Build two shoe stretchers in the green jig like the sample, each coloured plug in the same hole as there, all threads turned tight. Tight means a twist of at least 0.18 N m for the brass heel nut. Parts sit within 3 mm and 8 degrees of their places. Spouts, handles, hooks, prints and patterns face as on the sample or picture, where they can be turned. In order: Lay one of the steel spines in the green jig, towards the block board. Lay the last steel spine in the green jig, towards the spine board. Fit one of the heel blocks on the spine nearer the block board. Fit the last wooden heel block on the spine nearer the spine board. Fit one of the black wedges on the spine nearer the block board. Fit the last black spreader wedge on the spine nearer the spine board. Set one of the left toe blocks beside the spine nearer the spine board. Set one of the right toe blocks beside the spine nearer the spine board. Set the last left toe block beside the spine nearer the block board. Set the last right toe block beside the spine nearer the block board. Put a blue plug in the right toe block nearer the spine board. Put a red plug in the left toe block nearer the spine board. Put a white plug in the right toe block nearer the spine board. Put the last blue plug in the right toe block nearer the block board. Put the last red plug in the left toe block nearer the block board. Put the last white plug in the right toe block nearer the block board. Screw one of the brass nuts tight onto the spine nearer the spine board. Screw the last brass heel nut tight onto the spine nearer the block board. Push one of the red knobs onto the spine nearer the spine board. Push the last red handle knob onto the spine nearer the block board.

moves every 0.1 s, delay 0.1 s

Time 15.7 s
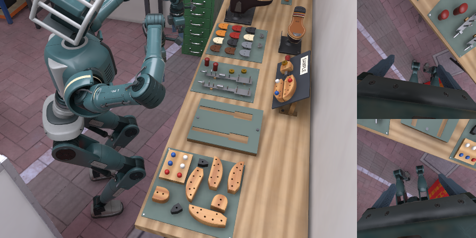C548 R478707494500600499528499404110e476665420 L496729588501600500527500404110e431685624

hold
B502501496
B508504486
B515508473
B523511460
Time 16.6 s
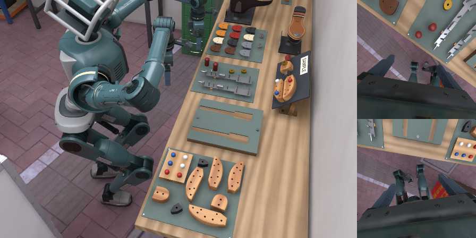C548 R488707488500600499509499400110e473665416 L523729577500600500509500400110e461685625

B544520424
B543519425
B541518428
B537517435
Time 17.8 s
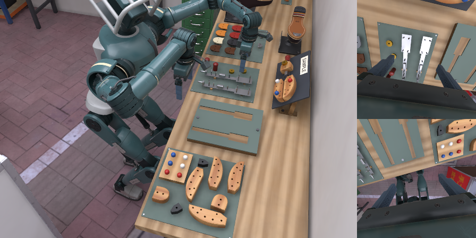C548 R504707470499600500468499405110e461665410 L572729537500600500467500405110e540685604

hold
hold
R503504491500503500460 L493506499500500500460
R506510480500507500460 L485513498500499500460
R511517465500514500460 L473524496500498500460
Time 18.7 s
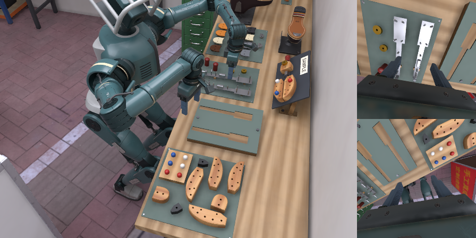C548 R512719447499600500437500422070e452676401 L555746534501600500471500404067e540692608

R518528441499532500500 L485522498
R519529442499533500500 L494511499
R519529442499533499500
R519528442499532499500e503509498 L500500500
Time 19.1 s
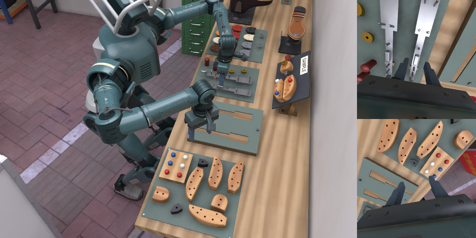C548 R519730426499600500411499455063e450681398 L549754533500600499472499404036e540695608

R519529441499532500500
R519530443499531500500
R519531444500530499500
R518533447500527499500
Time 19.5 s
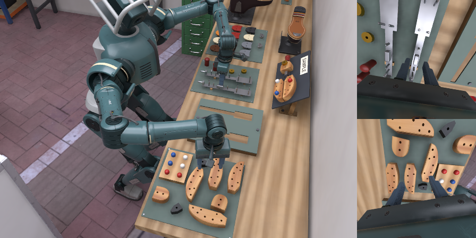C548 R528742401498600500400498500063e453686398 L549754533500600499472499404034e540695608

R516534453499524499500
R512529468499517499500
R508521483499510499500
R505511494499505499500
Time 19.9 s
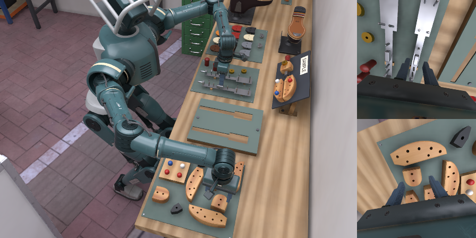C548 R534756381499600500406499534063e462693400 L549754533500600499472499404034e540695608

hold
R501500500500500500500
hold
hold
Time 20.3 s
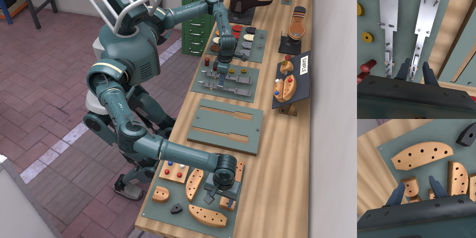C548 R535759380499600500408499538063e464694400 L549754533500600499472499404034e540695608

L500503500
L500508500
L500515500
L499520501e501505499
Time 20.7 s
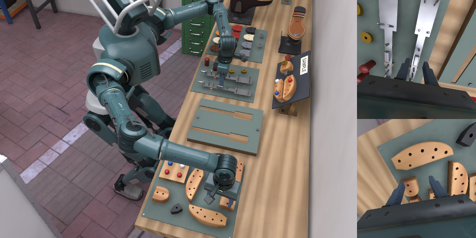C548 R535759380499600500408499538063e464694400 L549755533500600499472499404034e540695608

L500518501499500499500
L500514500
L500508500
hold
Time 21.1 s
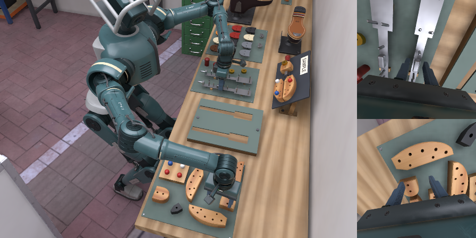C548 R535759380499600500408499538063e464694400 L549762533501600498472499404034e541698608

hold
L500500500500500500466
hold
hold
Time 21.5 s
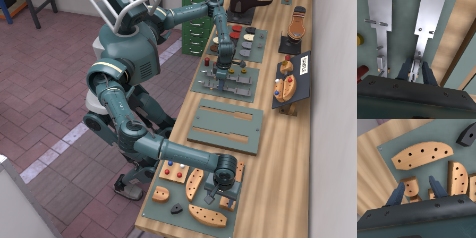C548 R535759380499600500408499538063e464694400 L549763533501600498472499404026e541698608

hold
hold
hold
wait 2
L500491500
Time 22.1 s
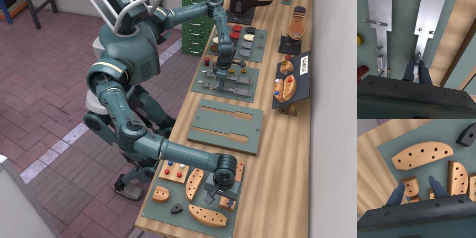C548 R535759380499600500408499538063e464694400 L549763533501600499472499404014e541698608

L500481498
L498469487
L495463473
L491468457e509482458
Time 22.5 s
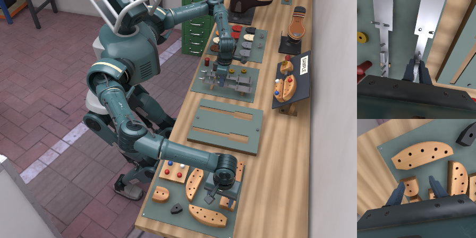C548 R535759380499600500408499538063e464694400 L548752528500600499472499404014e542693603

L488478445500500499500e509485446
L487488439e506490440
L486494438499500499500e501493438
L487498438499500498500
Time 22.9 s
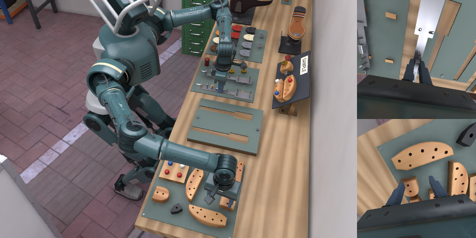C548 R535759380499600500408499538063e464694400 L544746506501600499472499404014e545689585

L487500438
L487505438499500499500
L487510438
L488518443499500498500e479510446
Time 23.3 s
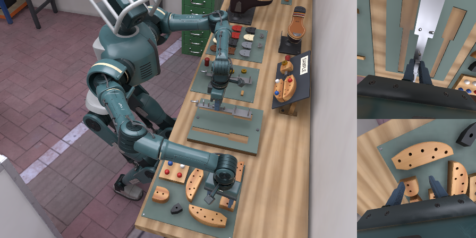C548 R535759380499600500408499538063e464694400 L538747479502600499472499404014e542689558

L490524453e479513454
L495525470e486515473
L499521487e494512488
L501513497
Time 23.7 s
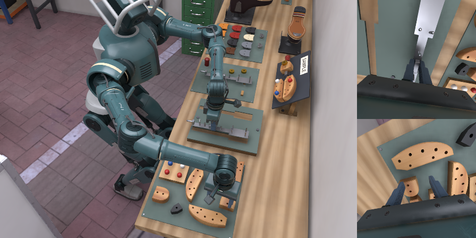C548 R535759380499600500408499538063e464694400 L535756462503600499472499404014e534695538

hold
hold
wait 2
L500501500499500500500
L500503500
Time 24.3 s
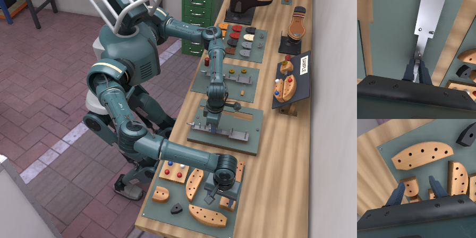C548 R535759380499600500408499538063e464694400 L535759462503600498472499404014e534697537

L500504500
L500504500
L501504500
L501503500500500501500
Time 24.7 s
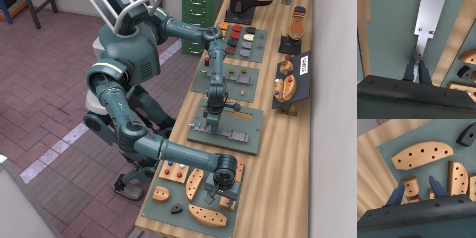C548 R535759380499600500408499538063e464694400 L535761461503600497472498404014e534698538

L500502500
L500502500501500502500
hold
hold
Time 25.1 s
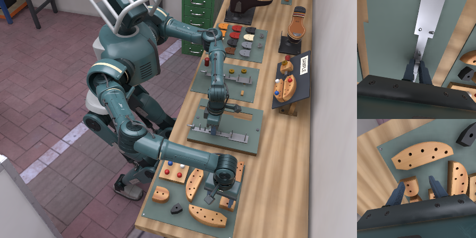C548 R535759380499600500408499538063e464694400 L535762462501600498472498404014e534699537

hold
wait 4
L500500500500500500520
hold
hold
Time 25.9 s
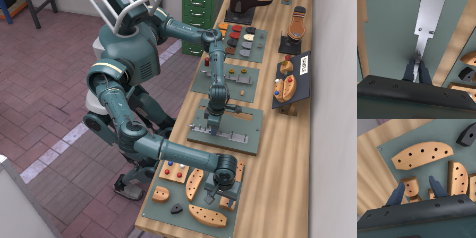C548 R535759380499600500408499538063e464694400 L535762461500600498472498404017e534700537

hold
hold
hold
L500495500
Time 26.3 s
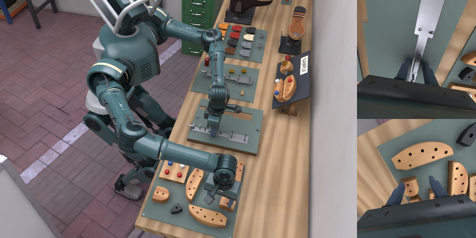C548 R535759380499600500408499538063e464694400 L535762461500600498472498404034e534700537

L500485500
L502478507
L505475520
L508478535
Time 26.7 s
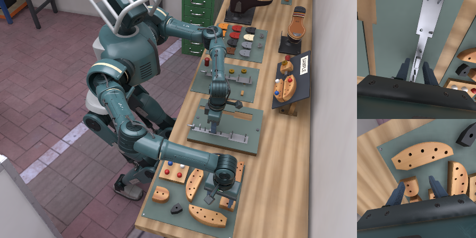C548 R535759380499600500408499538063e464694400 L536755464500600498472498404034e535697538

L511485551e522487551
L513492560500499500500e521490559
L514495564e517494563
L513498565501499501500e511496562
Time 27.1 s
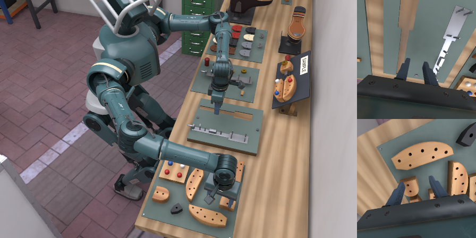C548 R535759380499600500408499538063e464694400 L540749486501600497473498404034e543691559

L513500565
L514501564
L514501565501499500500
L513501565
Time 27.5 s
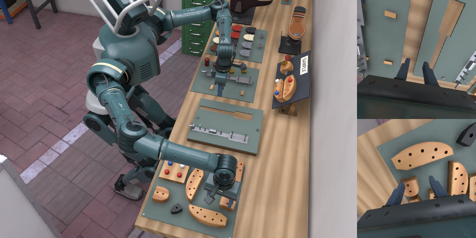C548 R535759380499600500408499538063e464694400 L546749517501600498474498403034e544692593

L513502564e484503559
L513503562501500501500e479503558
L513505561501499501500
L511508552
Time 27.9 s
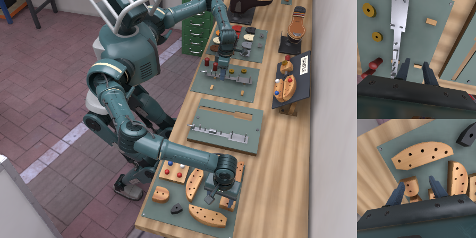C548 R535759380499600500408499538063e464694400 L551750541501600498475498403034e538693613

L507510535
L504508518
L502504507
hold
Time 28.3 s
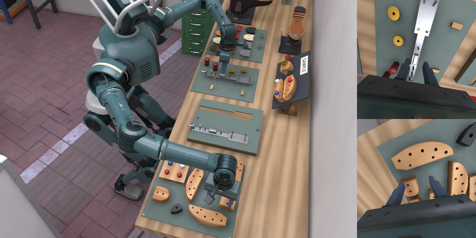C548 R535759380499600500408499538063e464694400 L553753554501600498475499403034e530697626

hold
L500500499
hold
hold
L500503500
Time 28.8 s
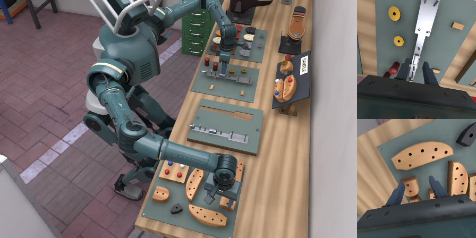C548 R535759380499600500408499538063e464694400 L553753554501600499475499403034e530697626

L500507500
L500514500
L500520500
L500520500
